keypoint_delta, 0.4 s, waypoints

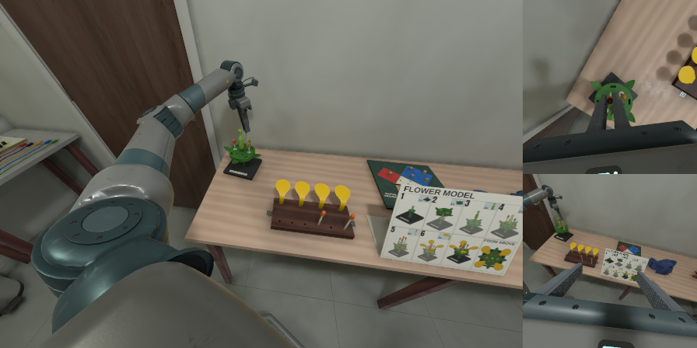R 466 35 -78, 4 62 78, 100 -2 -4, 128. L -74 438 773, 15 99 8, 51 -1 -86, 13. Base. Head 39 44. Camera 1515, 0 70 72, 100 0 0

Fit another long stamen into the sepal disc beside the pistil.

R500500499500500500500500500 L501523500493500510507500487
